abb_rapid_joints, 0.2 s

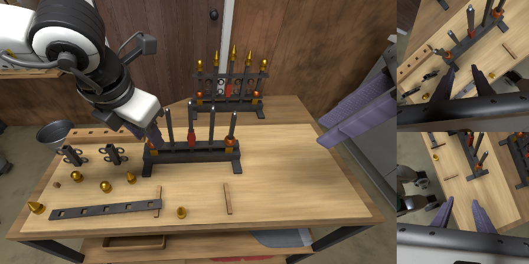R joints 127 75 -99 122 -64 87 -9, 374 -254 292, 17 29 -94, 86 -51 0, 47. L joints 110 37 -97 118 -90 79 49, 441 95 216, 29 -9 -95, -53 -85 -8, 45. Torso joints 361. Base. Head -3 46. Camera 150 -4 531, 69 -4 -72, -5 -100 0
T_ROB_R: MoveAbsJ [126.5,75.1,-99.3,122.2,-64.3,87.2,-9.4], vmax, fine, tool0;
T_ROB_R: g_MoveTo 47.4;
T_ROB_L: MoveAbsJ [109.6,36.8,-96.5,118.3,-89.6,79.3,49.4], vmax, fine, tool0;
T_ROB_L: g_MoveTo 44.6;
Set_torso [360.5];
Set_base [0.0,0.0,0.0];
Set_head [-3.0,45.9];

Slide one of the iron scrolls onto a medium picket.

T_ROB_R: MoveAbsJ [126.5,75.1,-99.3,122.3,-64.3,87.2,-9.3], vmax, fine, tool0;
T_ROB_L: MoveAbsJ [108.8,45.9,-96.1,118.4,-86.3,81.0,30.3], vmax, fine, tool0;
Set_base [-0.2,0.0,0.0];
Set_head [-2.9,45.9];
